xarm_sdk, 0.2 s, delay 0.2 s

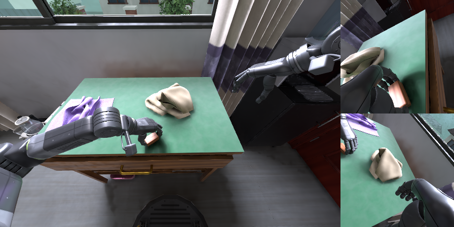R 498 -285 358, 0 1 -100, 70 71 0, 69, tips 15 5 125, 21 89 126, 4 89 125, -12 90 122, -27 91 108. L 410 83 176, 1 0 -100, -59 81 0, 55, tips 16 -14 124, 21 -84 125, 4 -83 126, -13 -78 122, -27 -79 109. Base. Head 0 39. Camera 169 -1 632, 65 0 -76, 0 -100 0
right.set_servo_cartesian([498.3, -285.2, 358.1, 179.9, -0.4, 135.4])
right.set_gripper_position(614)
right.move_thumb(15.1, 4.5, 124.7)
right.move_index(21.0, 88.8, 125.8)
right.move_middle(4.0, 88.9, 125.3)
right.move_ring(-12.4, 90.0, 121.6)
right.move_little(-27.2, 91.2, 108.4)
left.set_servo_cartesian([410.5, 83.0, 175.6, -179.8, 0.2, -144.0])
left.set_gripper_position(486)
left.move_thumb(15.6, -13.7, 124.4)
left.move_index(21.0, -83.9, 125.4)
left.move_middle(3.9, -83.4, 125.6)
left.move_ring(-12.7, -77.7, 121.7)
left.move_little(-27.5, -79.1, 109.2)
base.move(0.0, 0.0, 0.0)
head.move(0.0, 39.0)

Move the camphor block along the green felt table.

right.set_servo_cartesian([498.4, -285.4, 358.0, 180.0, -0.4, 135.4])
right.set_gripper_position(618)
right.move_thumb(15.2, 4.2, 124.7)
right.move_index(21.0, 89.0, 125.8)
right.move_middle(4.0, 89.1, 125.3)
right.move_ring(-12.5, 90.2, 121.7)
right.move_little(-27.2, 91.8, 108.1)
left.set_servo_cartesian([410.1, 95.8, 199.9, -179.9, 0.2, -145.9])
left.set_gripper_position(362)
left.move_thumb(14.7, -25.6, 123.3)
left.move_index(21.1, -77.8, 125.5)
left.move_middle(3.9, -74.6, 124.5)
left.move_ring(-11.9, -77.3, 121.7)
left.move_little(-27.6, -79.4, 109.3)
base.move(-0.2, 0.0, 0.0)
